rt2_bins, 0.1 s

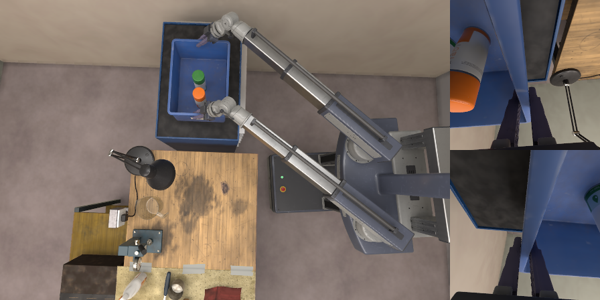R 778 -743 228, 64 -4 -76, 8 100 1, 13. L 807 -370 228, 64 -6 -77, 8 100 -1, 13. Camera 679 -56 1420, -1 -11 -99, -100 4 0

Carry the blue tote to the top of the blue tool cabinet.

0 126 129 128 125 129 127 254 127 128 128 131 127 129 253
